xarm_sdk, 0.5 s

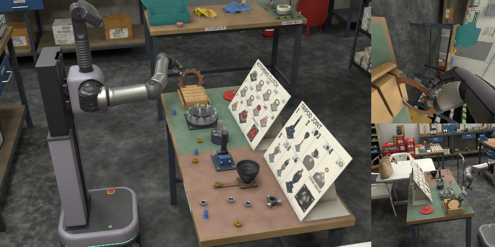R 536 268 126, 71 0 -71, -3 100 -3, 14, tips 12 26 104, 20 52 105, 5 53 105, -8 34 55. Base. Camera 283 -1896 1123, 10 85 -52, 99 -13 -2
arm.set_servo_cartesian([536.0, 267.7, 126.4, -177.6, 44.9, -176.5])
arm.set_gripper_position(151)
arm.move_thumb(12.2, 25.6, 104.3)
arm.move_index(20.2, 52.3, 105.4)
arm.move_middle(5.3, 52.7, 105.1)
arm.move_ring(-8.3, 34.1, 55.2)
base.move(0.0, 0.0, 0.0)

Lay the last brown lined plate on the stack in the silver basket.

arm.set_servo_cartesian([536.9, 267.8, 126.3, -177.6, 45.0, -176.5])
arm.set_gripper_position(48)
arm.move_thumb(12.2, 30.6, 104.3)
arm.move_index(20.2, 47.3, 105.4)
arm.move_middle(5.3, 47.6, 105.1)
arm.move_ring(-8.3, 34.1, 54.6)
